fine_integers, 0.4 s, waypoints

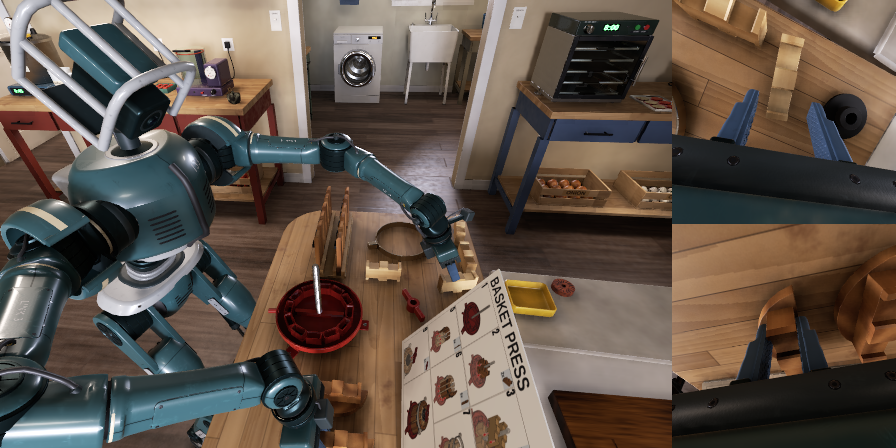R 535 -226 834, 25 7 -97, -31 95 -1, 26. L 689 246 877, 36 20 -91, 47 -88 -1, 52. Base. Camera 665 -440 1504, -31 73 -61, 93 38 -2
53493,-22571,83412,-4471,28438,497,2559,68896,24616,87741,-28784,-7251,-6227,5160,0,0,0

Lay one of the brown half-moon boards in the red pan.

51408,-15575,92126,2056,28689,-265,1170,68879,24625,87762,-28785,-7254,-6231,5160,-18,0,0
